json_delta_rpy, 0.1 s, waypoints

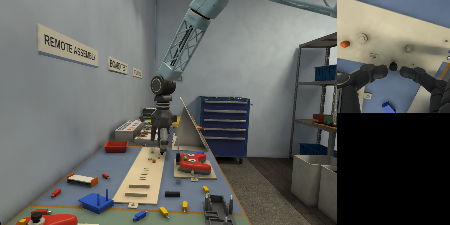R 553 -577 833, -1 -3 -100, -10 -99 3, 22, tips 0 -23 158, 30 125 157, 0 22 160, -30 124 157. Camera 775 347 1103, -26 -96 -11, -97 26 3

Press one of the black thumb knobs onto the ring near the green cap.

{"arm": {"position": {"x": 0.0, "y": 1.2, "z": -8.2}, "thumb": {"thumb_x": 0.0, "thumb_y": -0.1, "thumb_z": 0.1}, "index": {"index_x": 0.0, "index_y": -1.0, "index_z": 0.3}, "middle": {"middle_x": 0.0, "middle_y": 0.3, "middle_z": 0.2}, "ring": {"ring_x": 0.0, "ring_y": -0.8, "ring_z": 1.4}}}
